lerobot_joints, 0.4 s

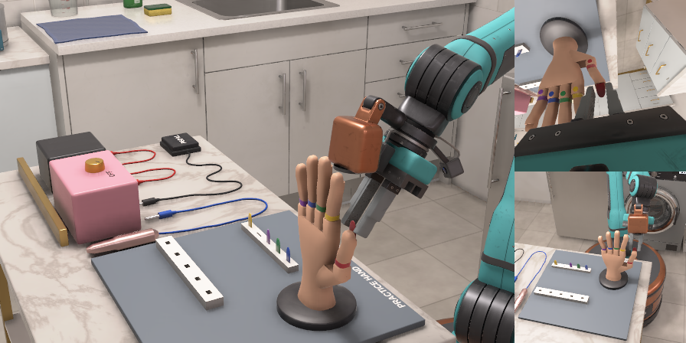R joints -29 -24 117 -17 55 30, 497 183 194, 57 4 -82, -9 100 -1, 21. Camera 965 978 674, -34 -85 -40, -93 38 -1
{"j1.pos": -29.3, "j2.pos": -23.7, "j3.pos": 116.9, "j4.pos": -17.1, "j5.pos": 55.5, "j6.pos": 29.9, "grip.pos": 19}

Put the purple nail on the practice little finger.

{"j1.pos": -29.3, "j2.pos": -23.8, "j3.pos": 115.6, "j4.pos": -16.9, "j5.pos": 56.9, "j6.pos": 29.4, "grip.pos": 19}
